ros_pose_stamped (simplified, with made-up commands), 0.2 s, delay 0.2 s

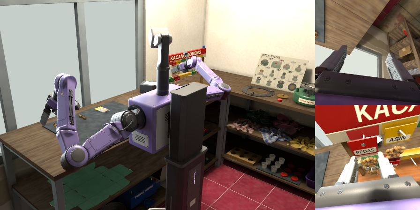R 476 -664 1018, 89 -8 -45, -9 -100 0, 48. L 356 445 1031, 47 17 -87, -34 94 0, 94. Base. Camera -858 1111 1621, 60 -71 -37, -76 -65 1
right_pose: {position: {x: 0.4764, y: -0.6637, z: 1.0179}, orientation: {x: 0.850, y: -0.037, z: 0.525, w: 0.023}}
right_gripper: {position: 0.0476}
left_pose: {position: {x: 0.3560, y: 0.4447, z: 1.0308}, orientation: {x: -0.168, y: 0.951, z: 0.045, w: 0.255}}
left_gripper: {position: 0.0940}
base: {forward: 0.0000, left: 0.0000, turn_left: 0.000}

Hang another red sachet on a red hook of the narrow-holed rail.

right_pose: {position: {x: 0.5012, y: -0.6656, z: 1.0122}, orientation: {x: 0.851, y: -0.037, z: 0.524, w: 0.022}}
right_gripper: {position: 0.0439}
left_pose: {position: {x: 0.3559, y: 0.4447, z: 1.0309}, orientation: {x: -0.168, y: 0.951, z: 0.045, w: 0.255}}
